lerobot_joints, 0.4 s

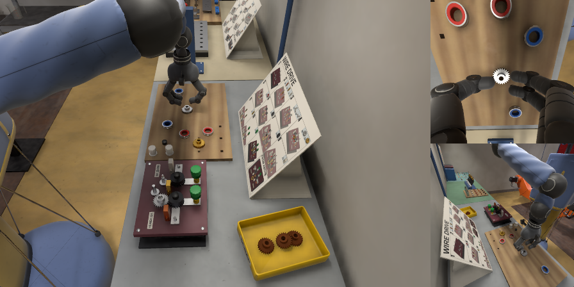R joints 105 2 -110 89 -70 15 17, 744 172 50, 0 0 -100, -94 34 0, 26, tips 0 -25 158, 15 23 160, -15 23 160. Torso joints 608. Base. Camera 590 -725 730, 21 67 -71, 96 -29 1
{"j1.pos": 105.2, "j2.pos": 2.2, "j3.pos": -110.4, "j4.pos": 89.0, "j5.pos": -70.5, "j6.pos": 15.3, "j7.pos": 16.7, "grip.pos": 17, "thumb_x.pos": 0.0, "thumb_y.pos": -24.9, "thumb_z.pos": 158.1, "index_x.pos": 15.2, "index_y.pos": 23.5, "index_z.pos": 160.1, "middle_x.pos": -15.2, "middle_y.pos": 23.3, "middle_z.pos": 159.8, "t1.pos": 608.4, "forward.pos": 0.0, "left.pos": 0.0, "turn_left.pos": 0.0}

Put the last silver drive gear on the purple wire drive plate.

{"j1.pos": 103.0, "j2.pos": 1.8, "j3.pos": -111.5, "j4.pos": 88.4, "j5.pos": -69.3, "j6.pos": 13.3, "j7.pos": 16.5, "grip.pos": 17, "thumb_x.pos": 0.0, "thumb_y.pos": -25.1, "thumb_z.pos": 158.1, "index_x.pos": 15.2, "index_y.pos": 22.8, "index_z.pos": 160.3, "middle_x.pos": -15.2, "middle_y.pos": 22.7, "middle_z.pos": 159.7, "t1.pos": 608.4, "forward.pos": 0.0, "left.pos": 0.0, "turn_left.pos": 0.0}
